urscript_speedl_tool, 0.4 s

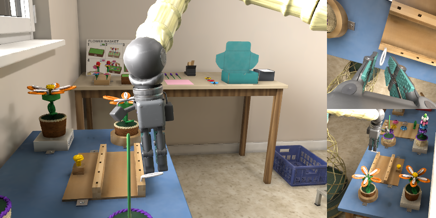R -14 295 613, 10 100 0, -13 2 99, 30. Camera 377, 1 27 96, 100 -2 0

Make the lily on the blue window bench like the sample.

speedl(in_tool([-0.001, 0.005, 0.037, 0.00, 0.00, 0.00]), a=5)
rq_move(210)
